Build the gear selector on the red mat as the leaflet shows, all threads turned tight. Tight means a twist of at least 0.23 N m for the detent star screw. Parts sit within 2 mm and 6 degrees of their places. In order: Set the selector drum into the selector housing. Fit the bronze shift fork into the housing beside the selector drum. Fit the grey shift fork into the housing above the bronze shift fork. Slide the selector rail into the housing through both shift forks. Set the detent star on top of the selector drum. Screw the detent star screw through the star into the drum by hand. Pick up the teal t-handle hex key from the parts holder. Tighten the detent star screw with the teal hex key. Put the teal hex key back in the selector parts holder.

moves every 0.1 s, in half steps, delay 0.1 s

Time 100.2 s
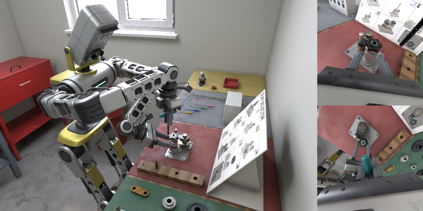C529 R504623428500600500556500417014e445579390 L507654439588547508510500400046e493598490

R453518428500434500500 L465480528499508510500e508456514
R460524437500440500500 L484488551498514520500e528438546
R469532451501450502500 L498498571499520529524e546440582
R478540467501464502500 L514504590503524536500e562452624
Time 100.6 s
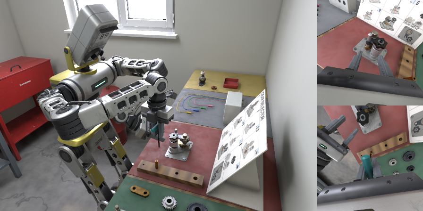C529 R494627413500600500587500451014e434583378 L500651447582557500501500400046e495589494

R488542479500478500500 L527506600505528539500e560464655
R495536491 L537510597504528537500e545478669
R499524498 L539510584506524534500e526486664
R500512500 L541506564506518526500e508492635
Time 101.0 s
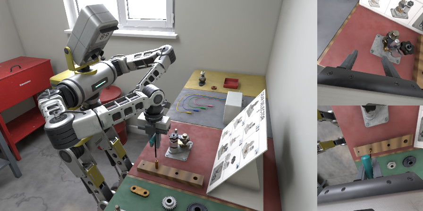C529 R491635410500600501593501464014e429588374 L507652467563577487480500402070e507580525

L542504547504512519500e497502597
L535504528502508511500e496502563
L527502514
hold
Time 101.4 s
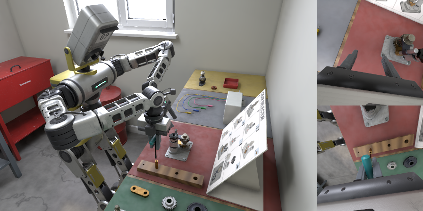C529 R491636410500600501593501464014e429589374 L515653476551584484472499404070e508580547

hold
L500500500
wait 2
R501508502
R502518503498500501500
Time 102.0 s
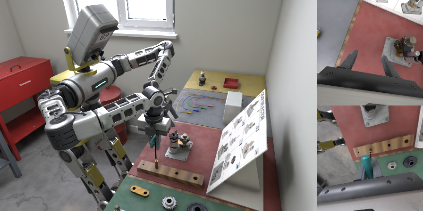C529 R491636410500600501593501463014e429588374 L516653476552584484472500404070e508580549

R502520503
R503518501
R500516500
R500516500
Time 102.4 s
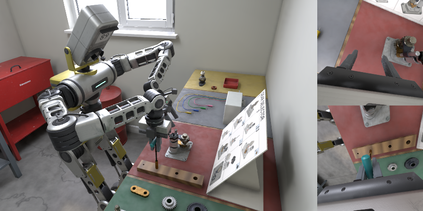C529 R492640410499600500593501463014e430590374 L516653476552584485472500404070e508580549

hold
hold
hold
R500508500
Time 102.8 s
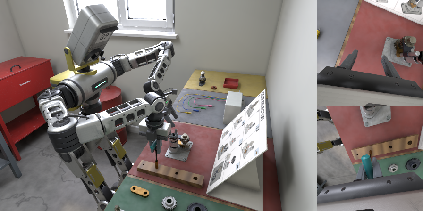C529 R492642410499600500593501463014e430591374 L516653476552584485472500404070e508580549

R500520500
R500534500
R500544500
R500542500
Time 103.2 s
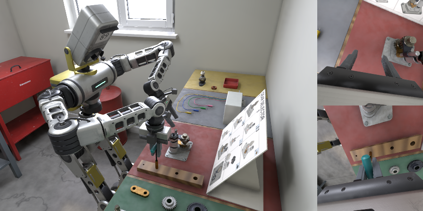C529 R492647410499600500593501463014e430593374 L516653476552584485472500404070e508580549

R500538500
R501526502
R499518503
hold
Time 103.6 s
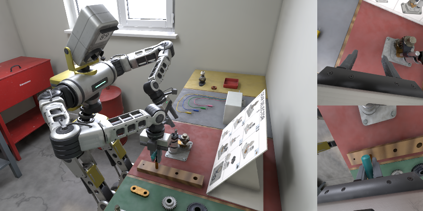C529 R492654410499600500593501463014e430596374 L516653476552584485472500404070e508580549

hold
hold
R501502502500500500511
hold
hold
